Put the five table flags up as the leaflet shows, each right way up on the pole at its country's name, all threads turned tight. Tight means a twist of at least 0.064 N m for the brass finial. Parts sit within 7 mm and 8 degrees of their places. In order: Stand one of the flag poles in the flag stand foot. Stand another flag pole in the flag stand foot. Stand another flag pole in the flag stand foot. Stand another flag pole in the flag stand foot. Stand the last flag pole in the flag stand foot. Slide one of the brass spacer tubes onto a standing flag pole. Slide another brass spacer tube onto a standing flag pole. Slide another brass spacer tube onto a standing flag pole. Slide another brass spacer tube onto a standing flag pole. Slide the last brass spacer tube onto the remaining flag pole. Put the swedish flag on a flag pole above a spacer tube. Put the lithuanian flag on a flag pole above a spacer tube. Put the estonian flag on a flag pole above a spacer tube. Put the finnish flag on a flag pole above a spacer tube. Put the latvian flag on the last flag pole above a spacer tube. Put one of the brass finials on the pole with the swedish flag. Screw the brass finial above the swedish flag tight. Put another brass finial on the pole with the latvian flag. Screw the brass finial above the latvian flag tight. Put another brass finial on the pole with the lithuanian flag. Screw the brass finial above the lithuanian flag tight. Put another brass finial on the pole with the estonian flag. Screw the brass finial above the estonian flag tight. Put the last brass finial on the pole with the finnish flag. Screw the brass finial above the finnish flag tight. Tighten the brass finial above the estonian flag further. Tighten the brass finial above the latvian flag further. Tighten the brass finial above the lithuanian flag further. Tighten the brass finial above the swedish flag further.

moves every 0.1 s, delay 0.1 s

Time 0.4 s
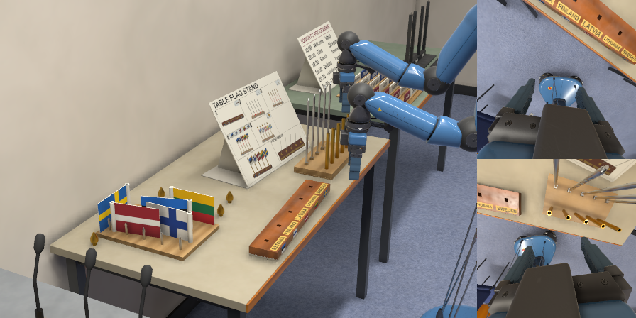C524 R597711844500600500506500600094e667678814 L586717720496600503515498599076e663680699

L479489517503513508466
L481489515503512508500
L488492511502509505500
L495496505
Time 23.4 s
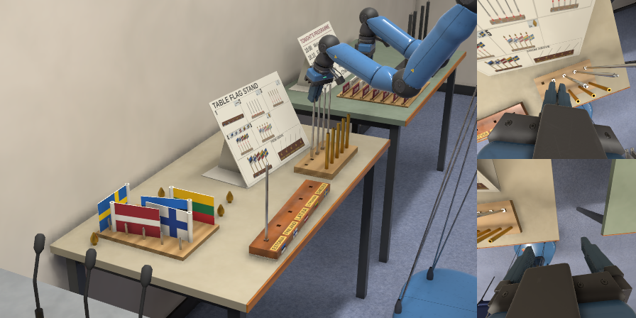C524 R631711941500600500539500592094e686678889 L571710866481594529584500554007e639674795

L489479475500492499500
L484488463500487499500
L481496454499484499500
L481500450499483500500
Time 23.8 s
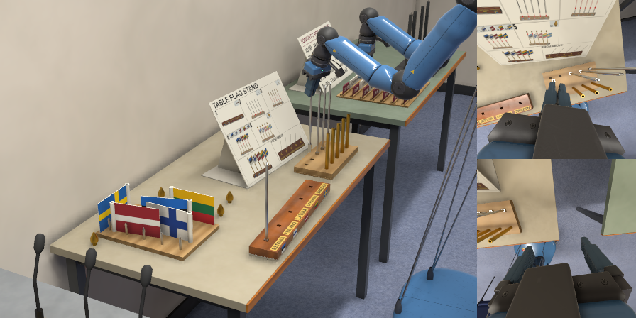C524 R631711941500600500539500592094e686678889 L565703853479594526575499567007e637674792

L481500450499482500500
L482501450499482499500
L482501451499482500500
L483502451499482500500
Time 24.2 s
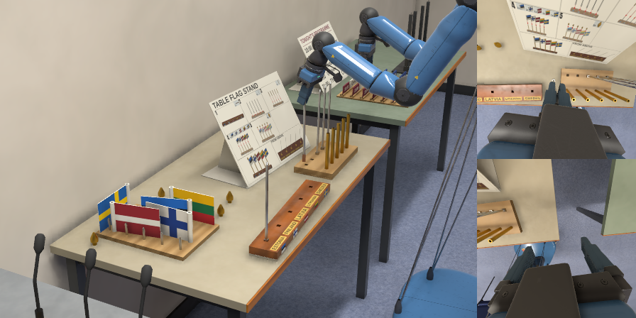C524 R631711941500600500539500592094e686678889 L557703831473595518554499584007e637677784

L483502450499482500500
L484500451499482500500
L485501451499482500500
L485501451499482500500
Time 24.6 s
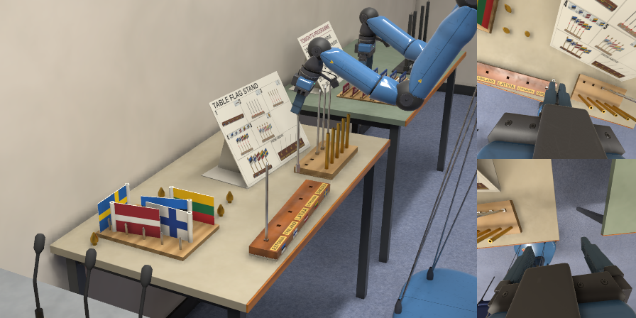C524 R631711941500600500539500592094e686678889 L550704809470595509529500596007e637678777

L485500451500482500500
L486500450500482500500
L487501449499482501500
L487501449499482501500
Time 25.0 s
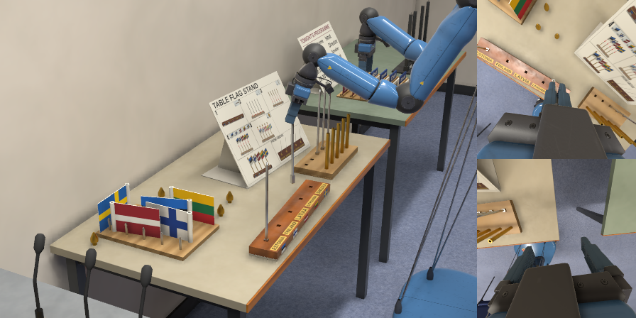C524 R631711941500600500539500592094e687678889 L543704787468595501502500600007e635678771

L487500449499482500500
L488499449499482500500
L488500449500483501500
L489501448500483501500
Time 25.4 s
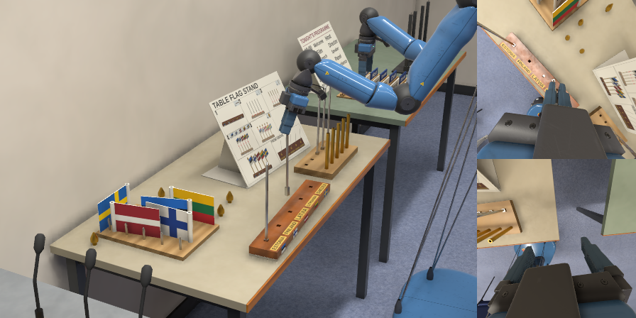C524 R631711941500600500539500592094e687678889 L538705764469595491474501597007e631677766

L489502448499483501500
L490505449499484501500
L492508451500485501500
L494508459500488501500
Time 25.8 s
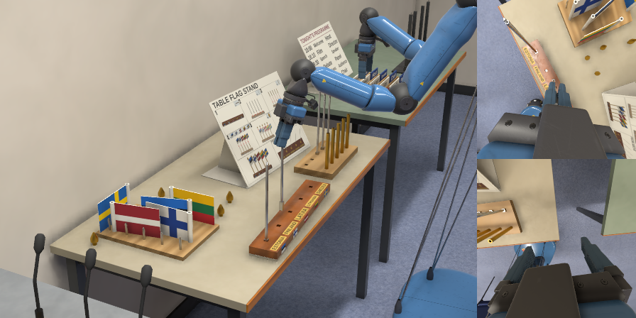C524 R631711941500600500539500592094e687678889 L533707741471594483451500587007e627675759

L496507470500492501500
L498503484499496500500
L500501496499498500500
hold
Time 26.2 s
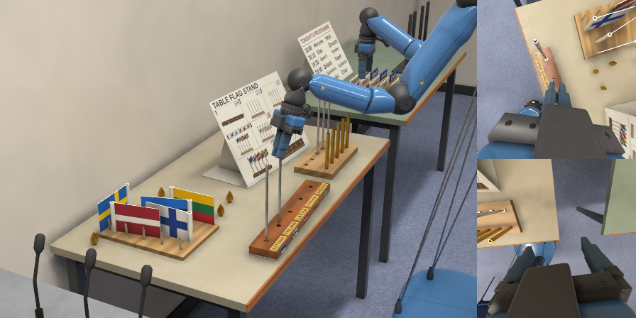C524 R631711941500600500539500592094e687678889 L532709730473594480442500581007e625673754

hold
hold
hold
L499501499501503499500
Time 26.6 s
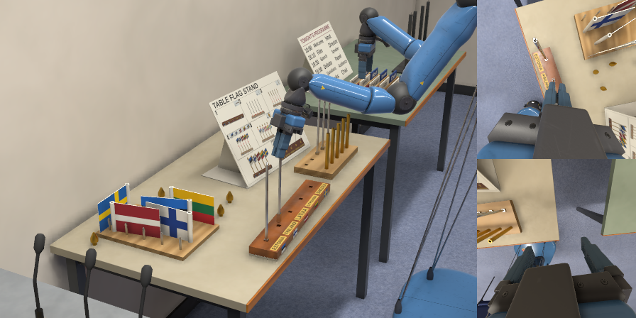C524 R631711941500600500539500592094e687678889 L532710730472594480441500581007e625673755

L498502499501506499500
L499505500
L500507500
L501508500
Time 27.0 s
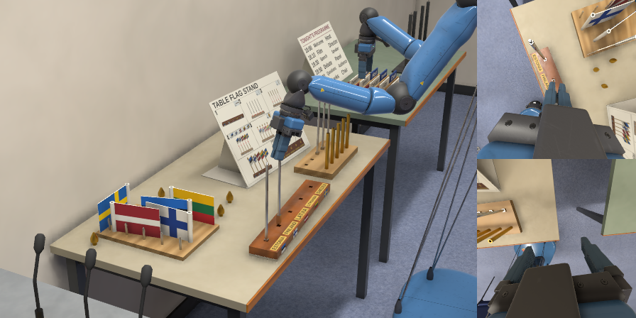C524 R631711941500600500539500592094e686678889 L531711730472594482446500584007e624673754

L501508500
L500505500
hold
hold
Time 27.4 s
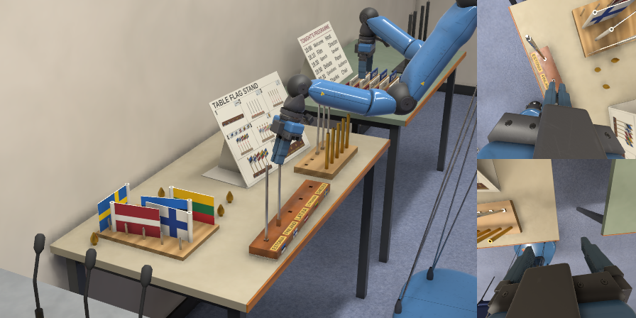C524 R631711941500600500539500592094e686678889 L531714730472594482446500584007e625673754

hold
L501504500
L501509501
L501510501
L500508500
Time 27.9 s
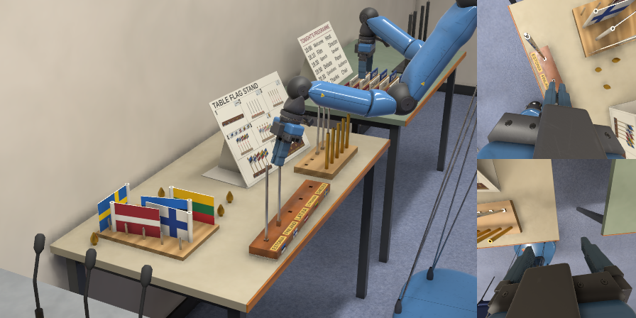C524 R631711941500600500539500592094e686678889 L531716730472594482446500584007e626673754

L500505500
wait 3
L500499500500500500527
hold
hold
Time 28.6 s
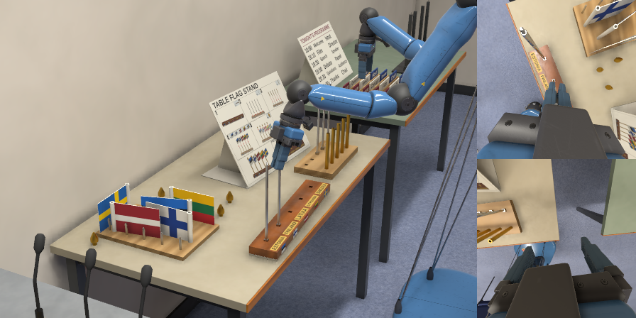C524 R631711941500600500539500592094e686678889 L531719730472594482446500584007e626674754

hold
hold
hold
L501496500
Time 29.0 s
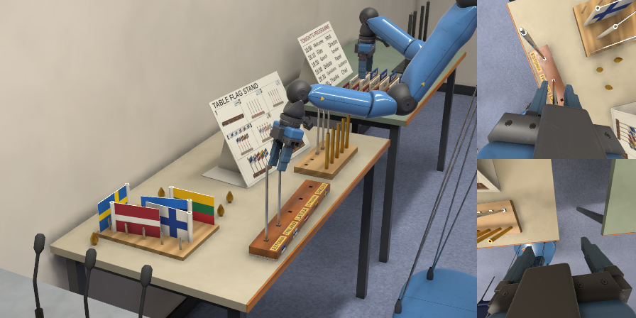C524 R631711941500600500539500592094e687678889 L531719730472594482446500584034e626673754

L501485500
L500475500
L500470500
L500470500
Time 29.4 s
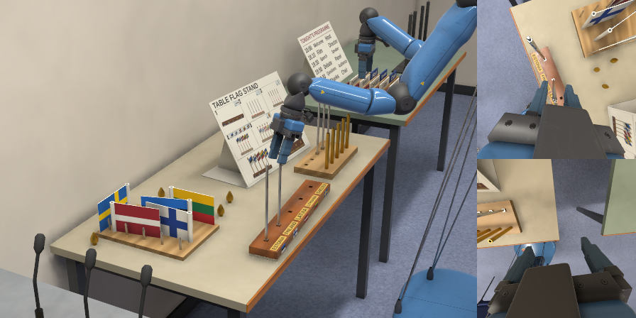C524 R631711941500600500539500592094e686678889 L531711730472594482446500584034e625673754

L500469499
L501470503500501499500
L503474513501504498500
L507481527501507497500
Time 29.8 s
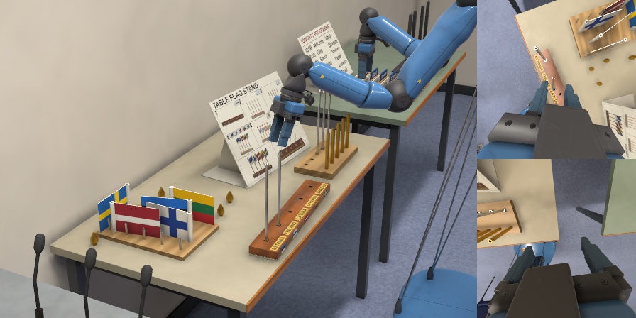C524 R631711941500600500539500592094e686678889 L532698731473595482447501585034e622671754

L510490540501510495500
L513498550501513494500
L514502553501515495500
L514503552501515495500
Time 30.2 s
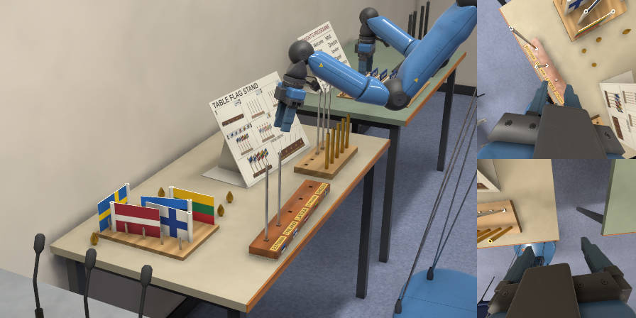C524 R631711941500600500539500592094e686678889 L536694750477596488462502593034e622671759

L514503551501515496500
L514503551501516497500
L514504552501516497500
L514503552502516497500
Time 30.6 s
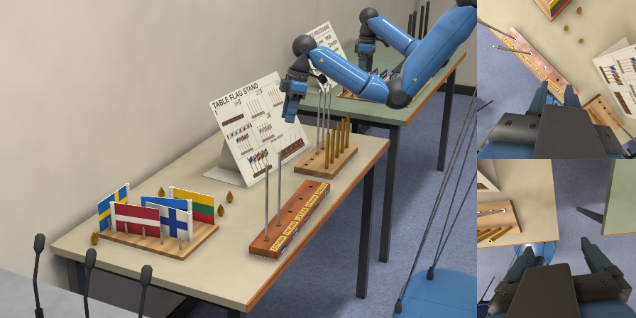C524 R631711941500600500539500592094e686678889 L542696773480598494486503599034e625673767

L515503552502517498500
L515503551502517499500
L516502551502517499500
L517501551502517499500
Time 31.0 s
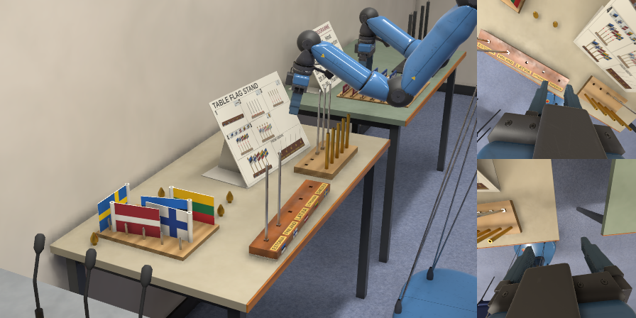C524 R631711941500600500539500592094e686678889 L548697796482598501511501599034e628674775

L517502550501517499500
L518502550502516499500
L518501551502516499500
L518500551502517500500
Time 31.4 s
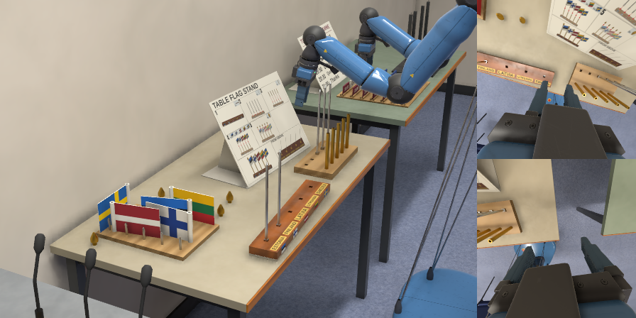C524 R631711941500600500539500592094e686678889 L556698819484598508536499593034e630674782

L518500551503517501500
L518500550504516501500
L519500550504515501500
L519500550504515502500
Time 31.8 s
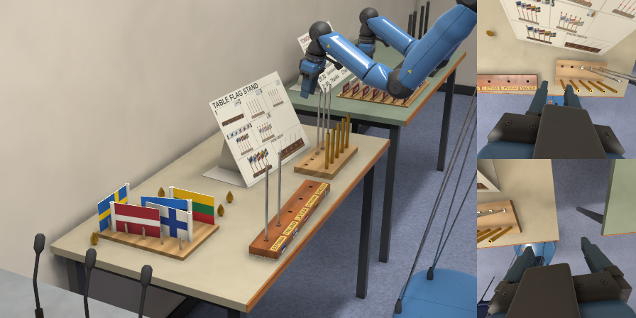C524 R631711941500600500539500592094e686678889 L564698841486598515558496581034e632673790

L519500550504515503500
L519501550504515504500
L519502550504514505500
L517504546504513506500
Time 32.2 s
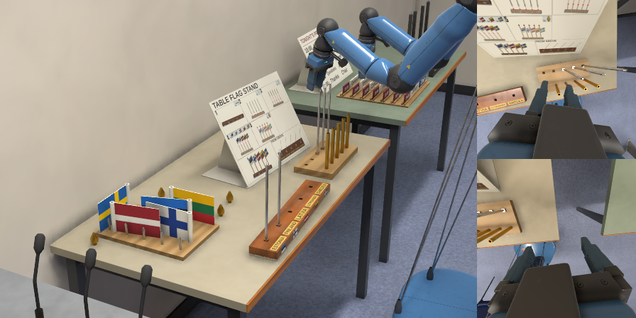C524 R631711941500600500539500592094e686678889 L572699864486596523576495565034e635671798

L513507537503510506500
L508507524501507505500
L503504511
hold
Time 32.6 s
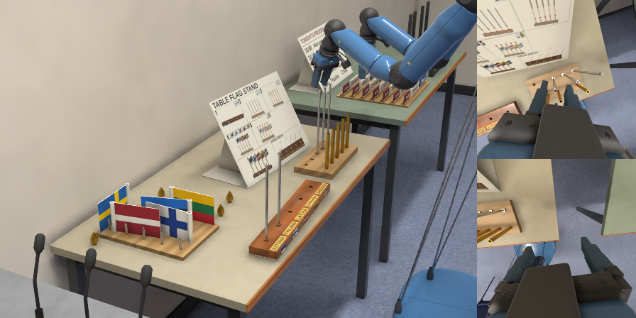C524 R631711941500600500539500592094e687678889 L577702878482594528584500554034e638669803

hold
hold
hold
L500509499
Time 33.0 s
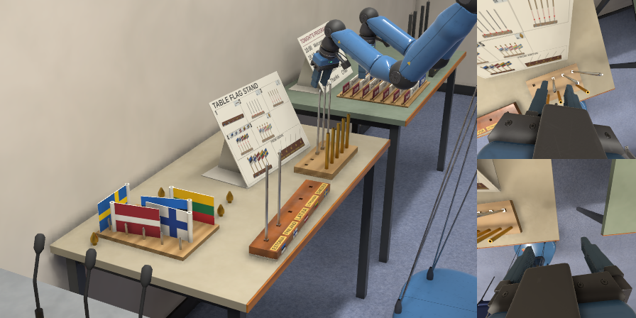C524 R631711941500600500539500592094e686678889 L577702878482594528584500554034e638669804

L500519499
L501525499
L500526500
L500523500
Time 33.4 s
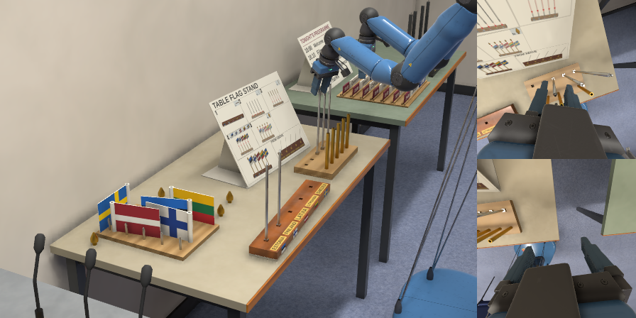C524 R631711941500600500539500592094e687678889 L577710878482594528584500554034e639671802

L500520499
L500516499
L500512500
L501506500
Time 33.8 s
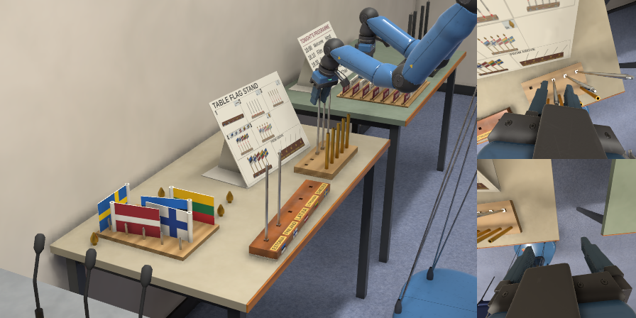C524 R631711941500600500539500592094e686678889 L577719878482594528584500554034e640671801

hold
hold
L500499500500500500466
hold
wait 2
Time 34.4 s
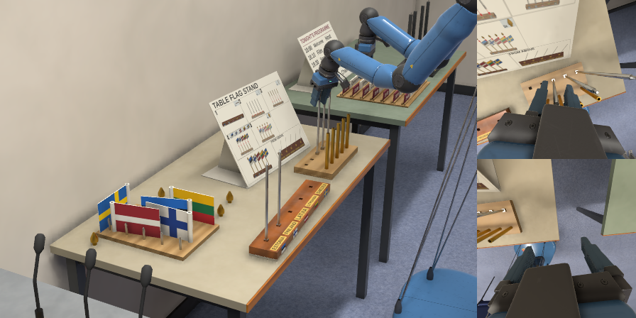C524 R631711941500600500539500592094e687678889 L577720878482594528584500554034e640672801

hold
hold
hold
hold
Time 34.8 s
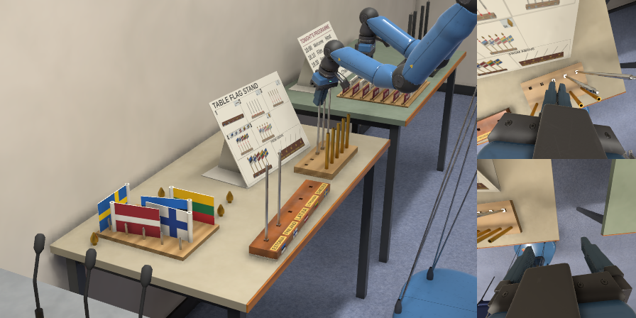C524 R631711941500600500539500592094e686678889 L577720878482594528584500554007e640672801

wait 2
L500488500
L500477500
L500470499
L499470496501499500500
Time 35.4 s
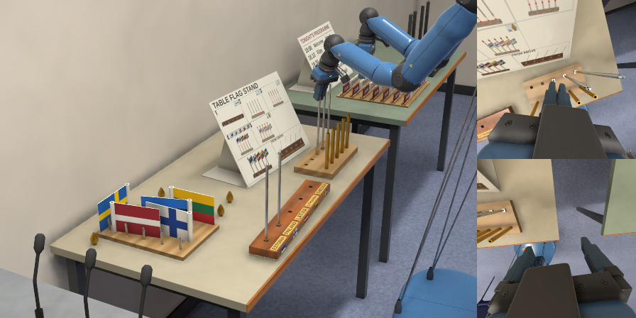C524 R631711941500600500539500592094e686678889 L577713878482594528584500554007e640671802

L494474484500495500500
L488481470499490499500
L483489459500485499500
L481496452500482500500
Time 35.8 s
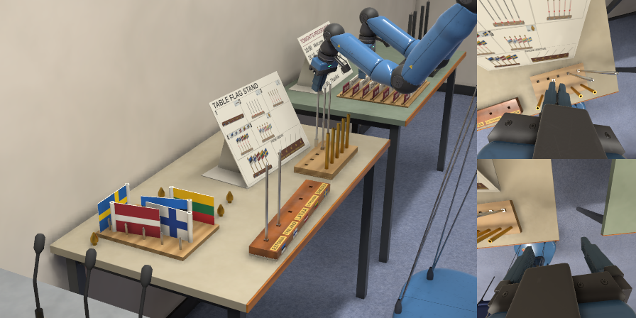C524 R631711941500600500539500592094e686678889 L573703869479594526577499563007e638672800

L481500449499481500500
L481501449499481500500
L482501451499482500500
L484502451499482499500
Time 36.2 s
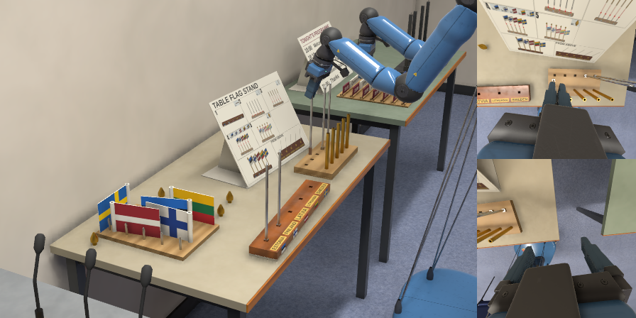C524 R631711941500600500539500592094e686678889 L565703846473594519556499583007e639676790

L484501452499481500500
L485501452499481500500
L485501451499481500500
L486501452500481500500
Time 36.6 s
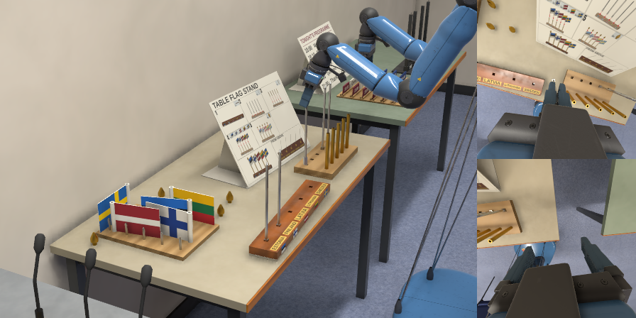C524 R631711941500600500539500592094e686678889 L558704825470595510531500595007e640678783

L486500452500481501500
L487501452499481500500
L488501452499482500500
L488500451499482501500
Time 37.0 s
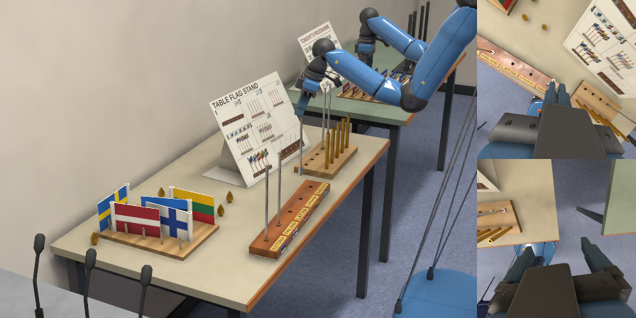C524 R631711941500600500539500592094e686678889 L552704803468595500502500600007e640680777

L488500451499481501500
L489501451500481500500
L489501450500481500500
L489502449499481501500
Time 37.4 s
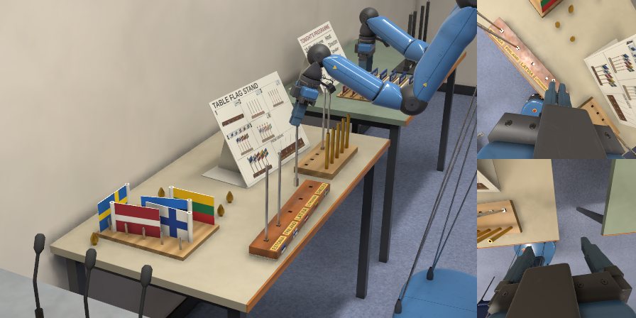C524 R631711941500600500539500592094e687678889 L547705782469595491473500596007e638680771

L490505449499482501500
L491508450500483501500
L493508457500485501500
L495507468500489501500
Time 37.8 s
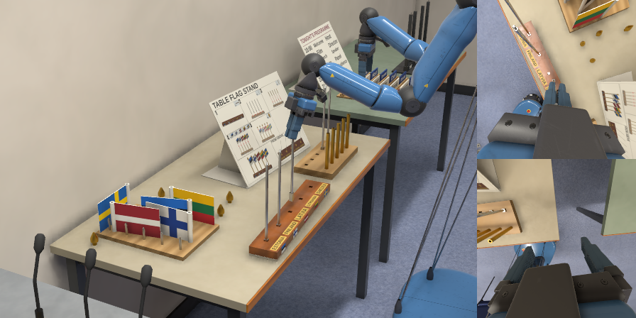C524 R631711941500600500539500592094e687678889 L543708759471594483448500586007e635679765

L498504483500494500500
L500501495
hold
hold
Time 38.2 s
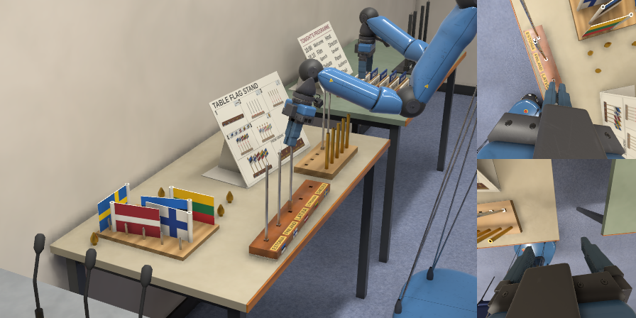C524 R631711941500600500539500592094e687678889 L542709753473594480442500581007e634678763

hold
hold
L500501499500502500500
L499503499500503500500
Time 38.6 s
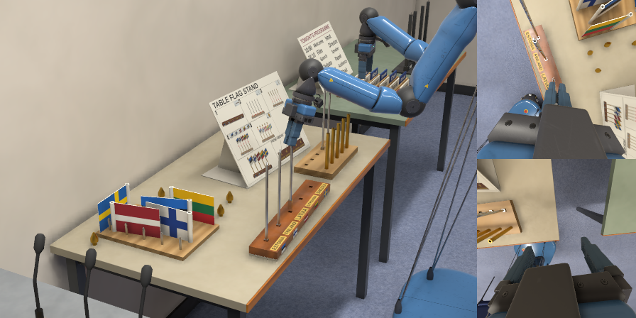C524 R631711941500600500539500592094e687678889 L542709753473594481442500582007e634678763

L500505500
L500507500500501500500
L500508500
L500508500
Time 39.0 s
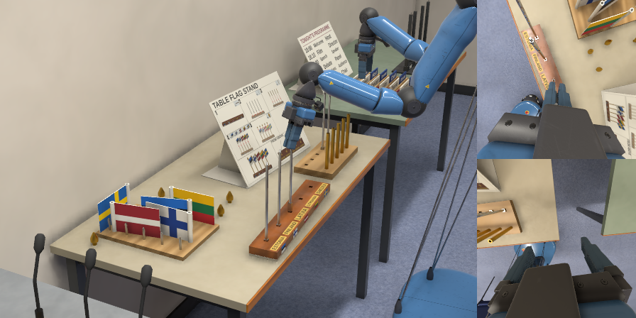C524 R631711941500600500539500592094e686678889 L542712753472594481444500583007e635679763

L501505500
hold
L500499500
hold
L500500500
L500504500
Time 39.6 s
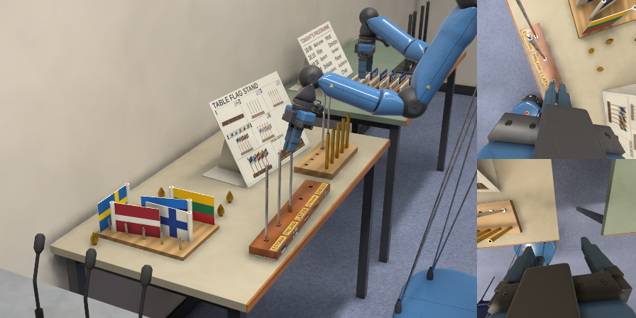C524 R631711941500600500539500592094e686678889 L542714753472594481444500583007e635679763

L500508500
L501510500
L501509500
L500505500
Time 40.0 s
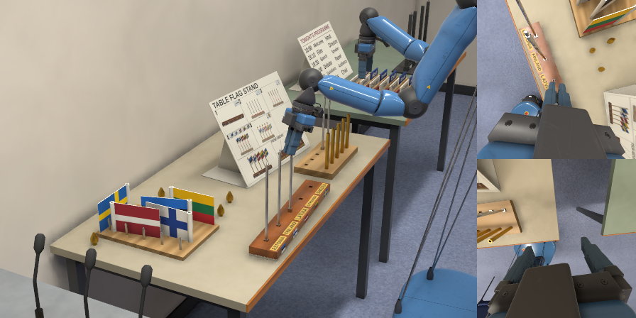C524 R631711941500600500539500592094e687678889 L542717753472594481444500583007e636679763

L500501500
hold
hold
L500500500500500500527
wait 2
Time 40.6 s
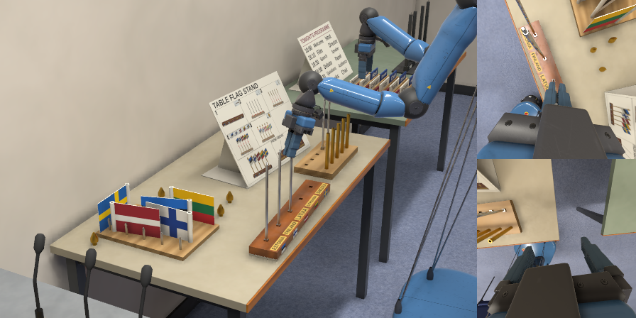C524 R631711941500600500539500592094e686678889 L542719753472594481444500583007e636680763

hold
hold
hold
L501493500
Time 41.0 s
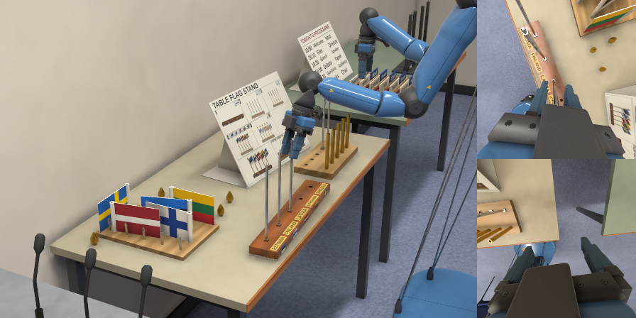C524 R631711941500600500539500592094e687678889 L542719753472594481444500583034e636679763

L501482500
L500473500
L500470500
L500469500
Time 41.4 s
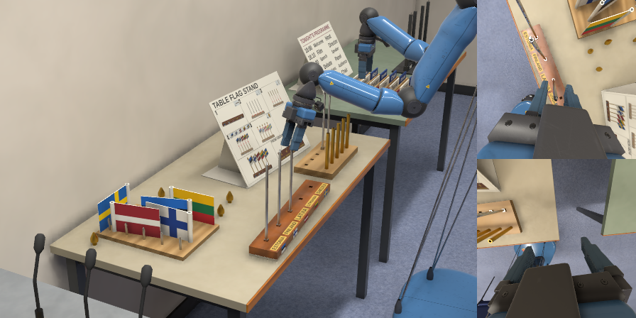C524 R631711941500600500539500592094e686678889 L542710753472594481444500583034e635679763

L500469499
L501471505500501499500
L503475516500503498500
L507483530500506497500
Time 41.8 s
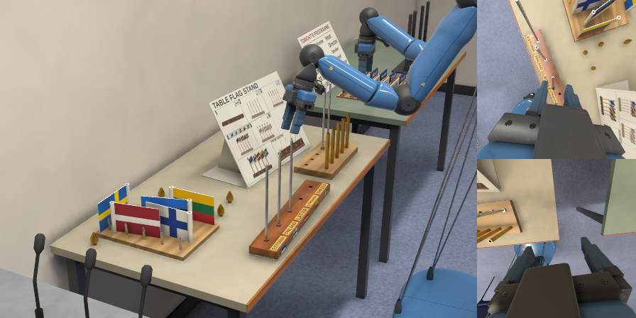C524 R631711941500600500539500592094e686678889 L542697755473594482445500584034e631677763

L510491542500509497500
L512498550500511497500
L512502553500511497500
L512504553500512498500
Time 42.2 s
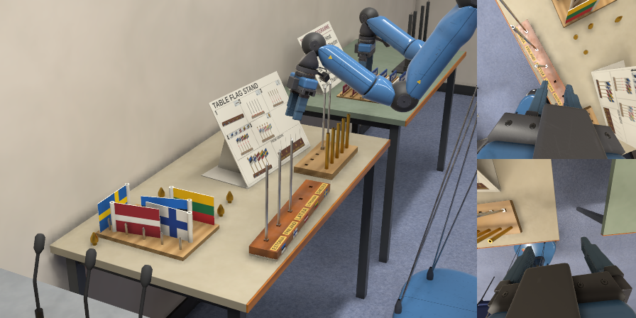C524 R631711941500600500539500592094e686678889 L546694774474596485458503591034e630676769

L512504551500512498500
L513503551500512498500
L514502551500512498500
L514502552500512498500
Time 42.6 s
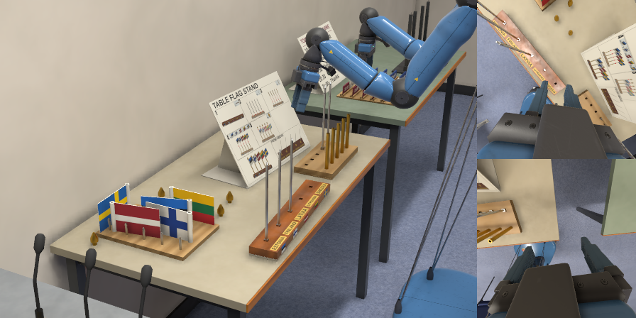C524 R631711941500600500539500592094e686678889 L552696797475596489475504597034e632676777

L515502552500512498500
L516502551501512498500
L517502550501512498500
L517502550500511498500
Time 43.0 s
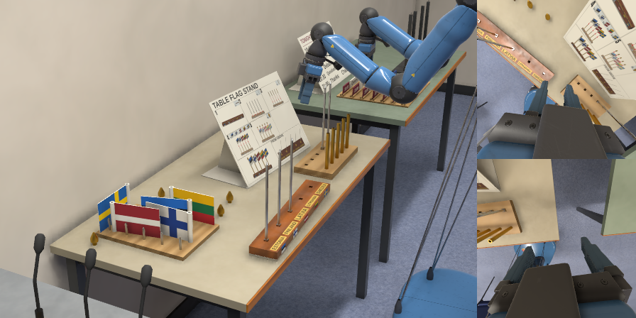C524 R631711941500600500539500592094e686678889 L558697820476597494493505600034e634675785

L517501551501511499500
L516501551502512500500
L516501551502512501500
L517500551502511501500
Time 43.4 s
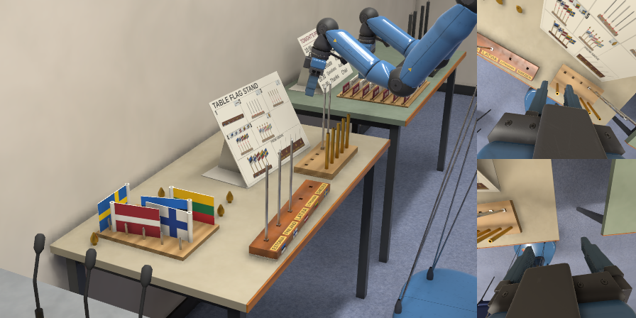C524 R631711941500600500539500592094e686678889 L566698842476597499511504599034e635672794

L518500551503510501500
L518501550503510502500
L518500550504511503500
L518501550504511503500
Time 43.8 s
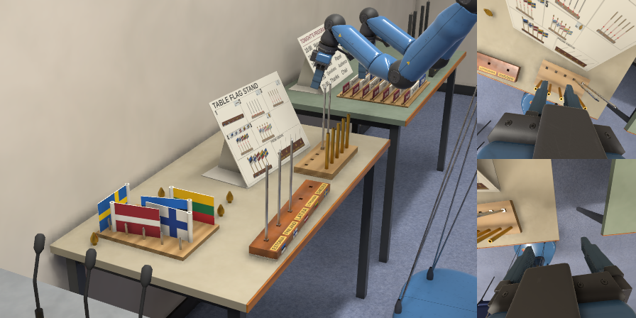C524 R631711941500600500539500592094e686678889 L573698865474596506527501596034e637669804

L518504550504511504500
L517507544503510504500
L515509534501509503500
L510507521500506502500
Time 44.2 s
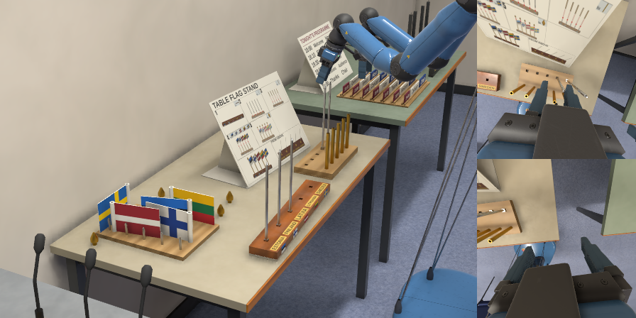C524 R631711941500600500539500592094e686678889 L581700886471595514542499591034e640665812

L504503508
L500501500501501501500
hold
L500499499500500500500
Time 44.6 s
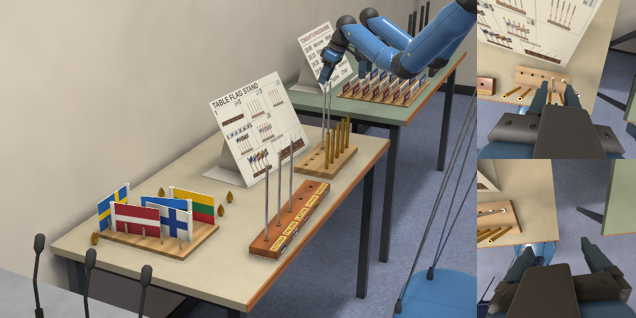C524 R631711941500600500539500592094e687678889 L582702889469594516546500589034e642664814

L500504500
L500514500
L500523499
L500526499
